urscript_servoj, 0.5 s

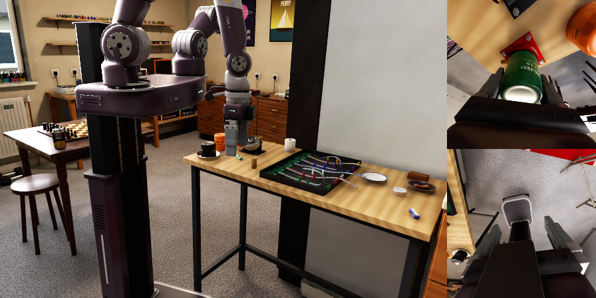R joints -18 18 36 114 0 12 17, 335 -96 218, 0 0 -100, 0 -100 0, 94. L joints 77 52 34 77 -59 10 96, 125 628 84, -10 22 -97, -90 -44 0, 70. Torso joints 898. Base. Camera 590 -926 486, -32 90 -31, 94 34 1
servoj([-0.3082, 0.3144, 0.6207, 1.9943, 0.0084, 0.2129, 0.3002]) # right
rq_move(0) # right
servoj([1.3502, 0.9122, 0.5968, 1.3462, -1.0224, 0.1723, 1.6813]) # left
rq_move(65) # left
set_torso([0.898])
set_base([0.000, 0.000, 0.0000])

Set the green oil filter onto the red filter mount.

servoj([-0.3162, 0.3171, 0.6202, 1.9913, -0.0001, 0.2141, 0.3163]) # right
servoj([1.3497, 0.9003, 0.6076, 1.3437, -1.0300, 0.1730, 1.6891]) # left
rq_move(10) # left
set_base([0.000, 0.000, 0.0003])
